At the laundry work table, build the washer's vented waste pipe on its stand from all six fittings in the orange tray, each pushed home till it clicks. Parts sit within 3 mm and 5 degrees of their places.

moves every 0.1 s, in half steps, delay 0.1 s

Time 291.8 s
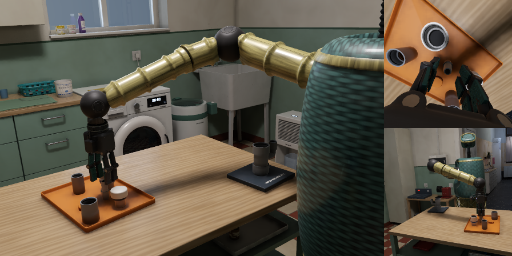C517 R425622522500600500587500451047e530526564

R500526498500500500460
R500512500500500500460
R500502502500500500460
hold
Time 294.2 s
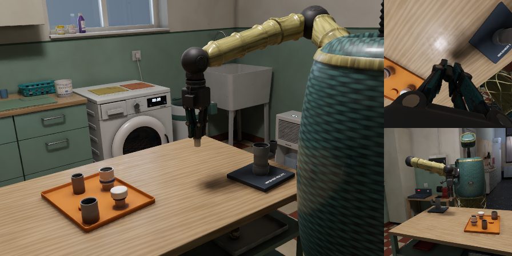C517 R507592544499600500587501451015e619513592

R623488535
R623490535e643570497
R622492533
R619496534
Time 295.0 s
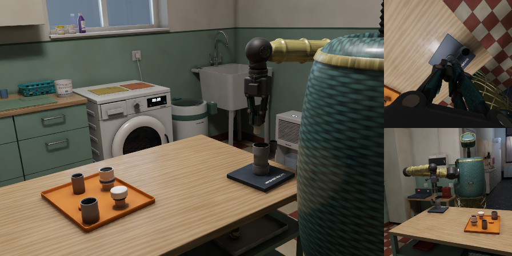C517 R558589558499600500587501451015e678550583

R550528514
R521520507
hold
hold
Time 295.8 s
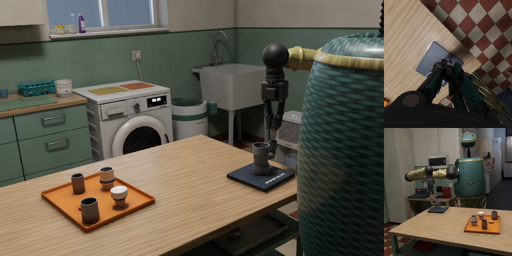C517 R568595561500600500587500450015e684558579

R498518500
R500520500
R500522500
R500524498
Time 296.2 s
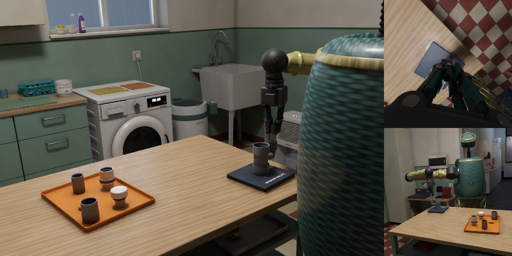C517 R568599561500600500587500450015e685559578

R500526498
R500524498
R500522498
R500524498
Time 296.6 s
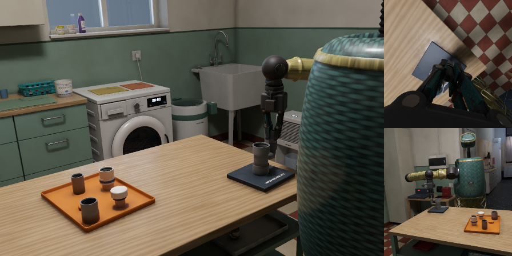C517 R568604561500600500587500450015e685559578

R500532498
R500540500
R500544500
R500530498
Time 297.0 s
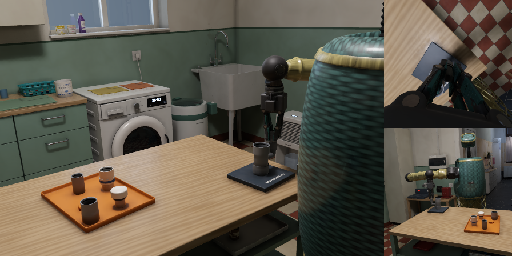C517 R568604561500600501587501451015e685559578

R500514498
R500512498
R500510498
hold
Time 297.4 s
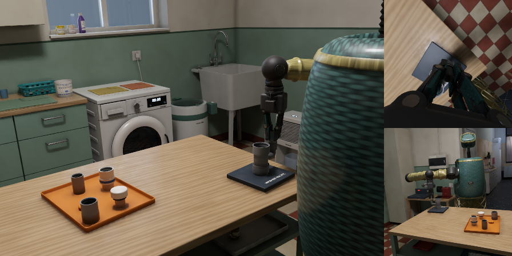C517 R568604561500600501587501451015e685560578

hold
R500504498
R500498498
R500496498
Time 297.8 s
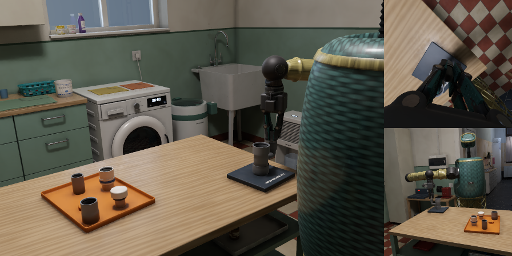C517 R568604561500600500587501451015e685560578

hold
hold
R500496498498500500523
hold
hold
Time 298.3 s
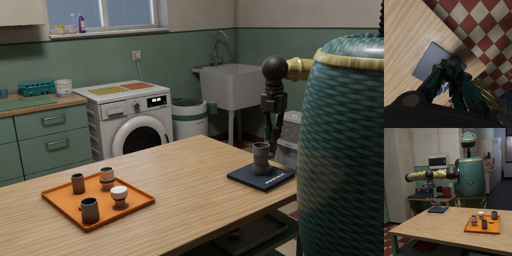C517 R568604561500600500587500451029e686560578

hold
R498486500
R499462498
R482446490
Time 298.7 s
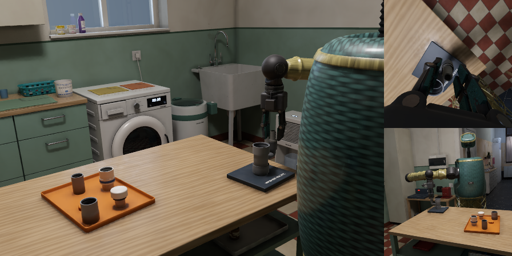C517 R568601561500600499587500451038e685559578

R451442474
R423454461500500500504
R405470451
R398482445500500500504
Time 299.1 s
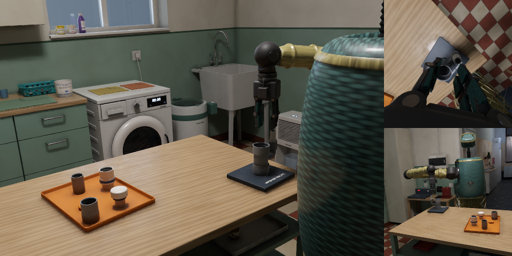C517 R555590555500600500587500451043e668540587

R392490444e364396529
R388498443500502500504e357408522
R386502442e353420512
R385506440500500502503e351430504
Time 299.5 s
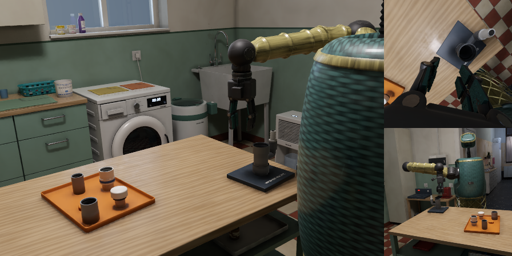C517 R532589544501600500587499450048e636518592

R384508442e351442494
R382510441500500502503e351450485
R384514442e357464480
R385516440499500504504e360474473
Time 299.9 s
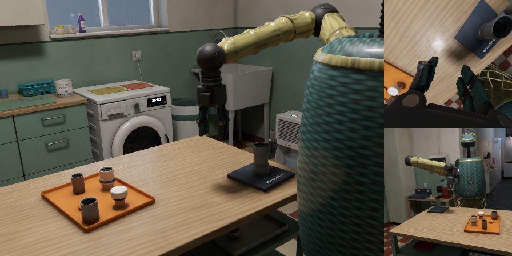C517 R507590531501600501587499450054e603506589

R384518442e364482468
R384518442500500502503e367490464
R384520442
R384524442500500502504
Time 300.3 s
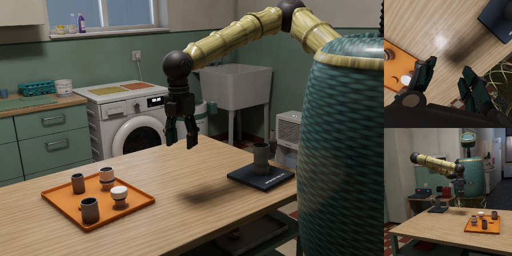C517 R482594519501600500587499450061e574503581

R384526442
R386526442
R386528442499500504503
R388532445499500504505
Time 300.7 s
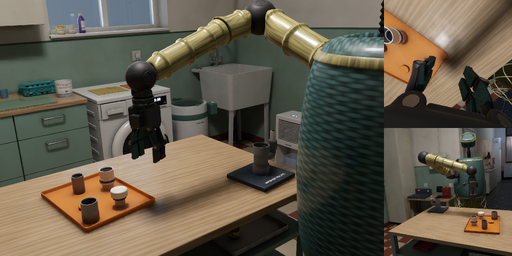C517 R457599507501600500587499450067e548506570

R388534445
R390538445
R396544446501500502500
R408546456
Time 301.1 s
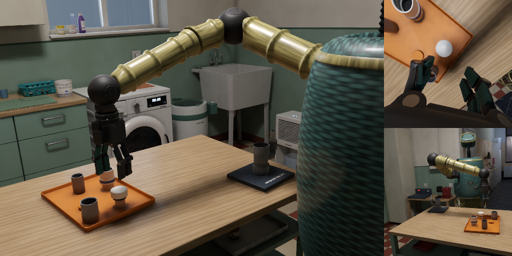C517 R433607495501600500587499450070e526514555

R435542470
R464534485500500502503
R487520495
hold
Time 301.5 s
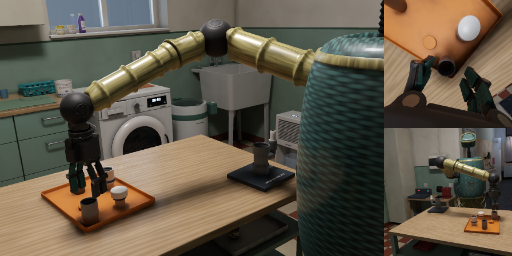C517 R421615489501600500587499450072e517520548

hold
hold
hold
hold
hold
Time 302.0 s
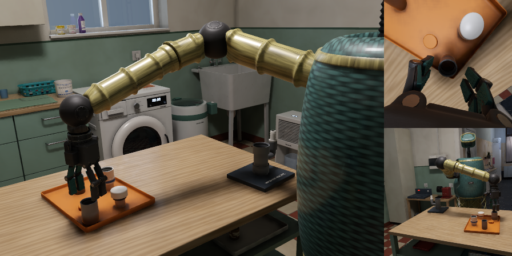C517 R421616489500600500587500450073e517520549

R500516500
R500534500
R500544500
R500542500501500502500
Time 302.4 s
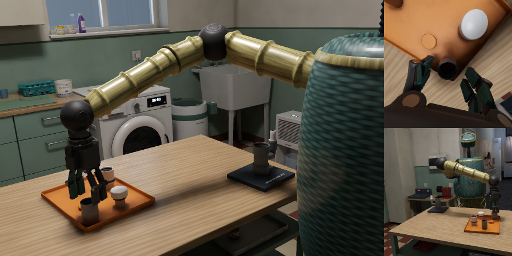C517 R421622489500600500587500450073e516523548

R500532500
R500520498500500500460
R500510500500500500460
R500504500500500500460
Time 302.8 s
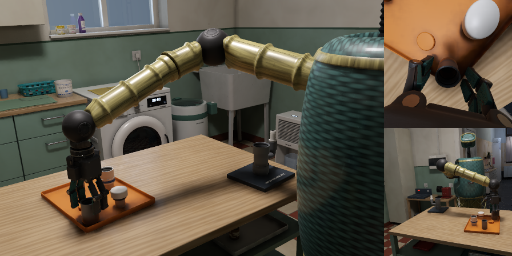C517 R421627489500600500587501450061e515525548

R500500500500500500460
R500500500500500500490
R500500500500500500490
R500496500500500500490
R500484500
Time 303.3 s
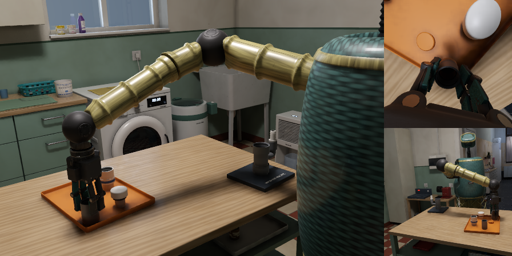C517 R421627489500600500587501450046e515525548

R502466500
R514444503
R528430511
R556428526
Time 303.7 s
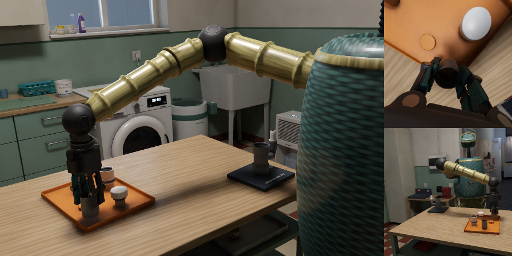C517 R422618490499600500587501450046e520519551

R581432540
R598442546
R603452549
R605460550
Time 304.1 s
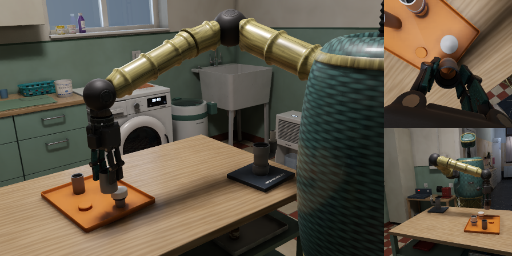C517 R440604498498600500587502450046e538508564

R605464550
R609470551
R611472553
R609474553e611494553
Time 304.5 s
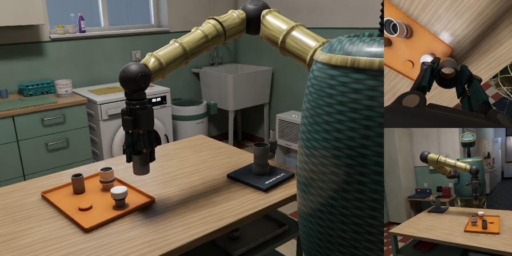C517 R464597509498600500587502450046e561503576

R609476553e614502550
R611480553
R611480551
R611482551
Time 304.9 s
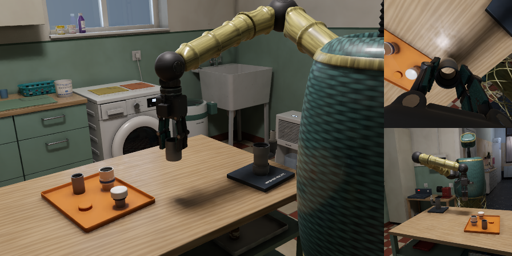C517 R488592520498600500587502450046e588503585

R611484553
R611486553
R611490553e637542522
R611492553e640554517
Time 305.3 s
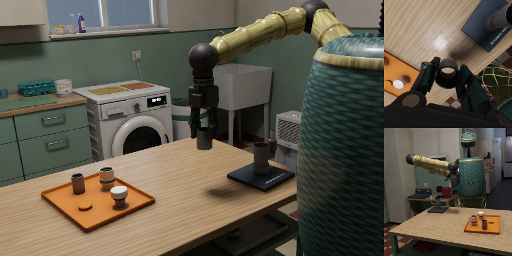C517 R512588531498600500587502450046e618509591

R611494553
R611496553
R611500553
R605508550
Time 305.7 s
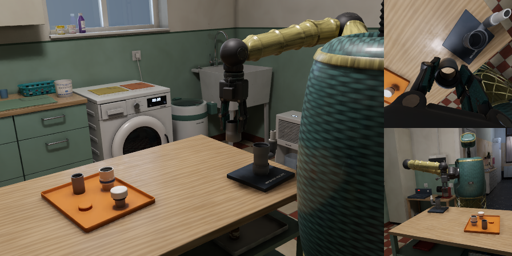C517 R536587542498600500587502450046e650525591

R594518545
R568524533
R541526518
R517518508
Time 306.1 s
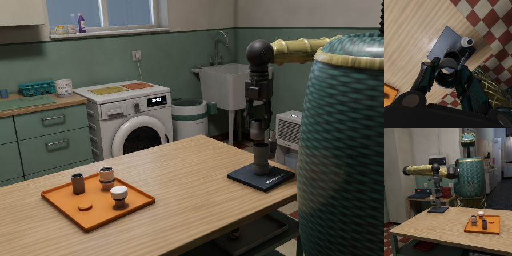C517 R554591550498600500587501450046e669541586

hold
hold
hold
hold
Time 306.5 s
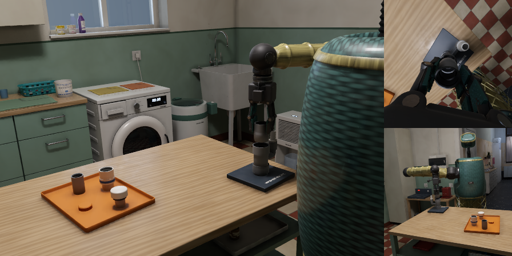C517 R555593551499600501587501450046e670541586

hold
R499500498
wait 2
R498498500
hold
R498500500
R498506500
R500514500
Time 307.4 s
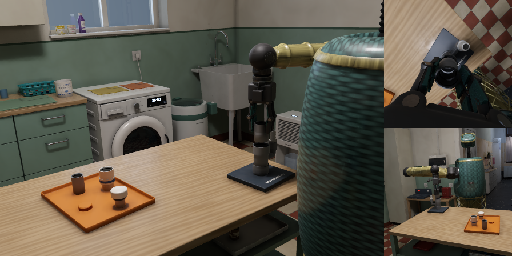C517 R555593551499600501587501450046e669541586

R500516500
R500516500
R500518500
R499522498
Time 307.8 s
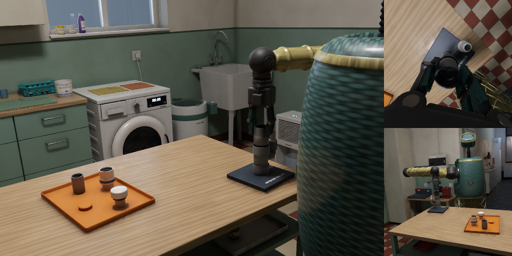C517 R555597551499600501587501450046e669542586

R499524498
R500528500
R500526500
R500522500
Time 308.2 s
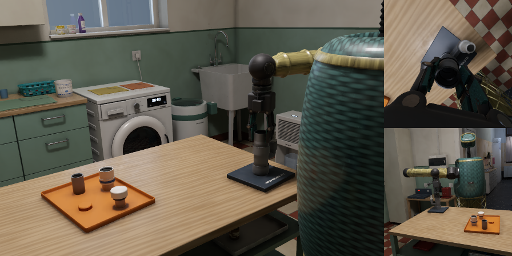C517 R555602551500600500587501450046e669543586

R498522500
R498530500
R498538501
R500542502
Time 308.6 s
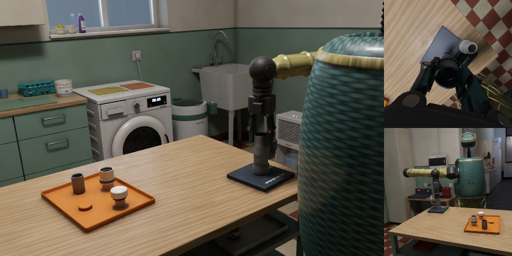C517 R555603551499600501587501450046e670543586

R500528502
R500512500
R500508500
hold
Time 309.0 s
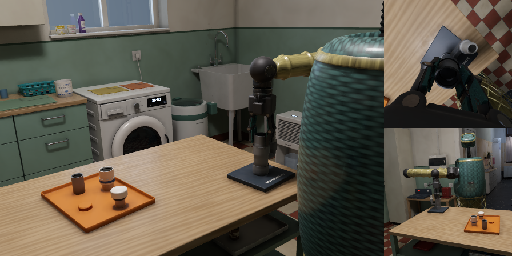C517 R555603551499600501587502450046e670544586

hold
R498502500
R498496500
hold
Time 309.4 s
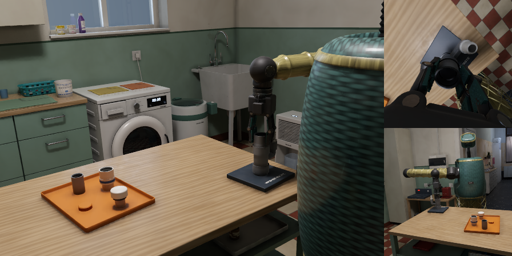C517 R555603551499600501587502450046e670544586

hold
R498494500499500498520
hold
hold
